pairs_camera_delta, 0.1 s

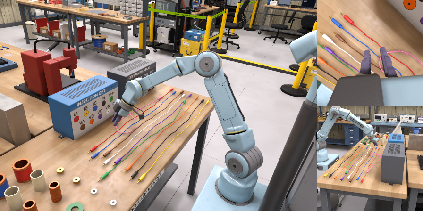R -200 80 1098, -54 80 27, -35 -50 79, 22. Camera 1596, 6 -87 -50

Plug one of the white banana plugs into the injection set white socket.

position x=-1 y=+29 z=-48 rotation rx=+0.4 ry=-11.3 rz=-7.0
